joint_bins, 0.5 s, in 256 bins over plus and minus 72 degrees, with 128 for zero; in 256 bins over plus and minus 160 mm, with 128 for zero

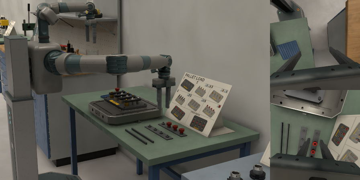R joints 108 71 -112 93 -84 85 -74, 566 -546 118, 0 0 -100, 100 7 0, 44. L joints -22 132 29 88 128 -91 18, 540 468 394, 0 0 -100, 0 100 0, 128. Torso joints 624. Base. Camera -513 -2217 703, 46 86 -24, 88 -47 0

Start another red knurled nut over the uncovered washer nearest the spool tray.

120 128 129 117 127 121 83 88 128 128 128 128 128 128 128 255 128 128 128 128
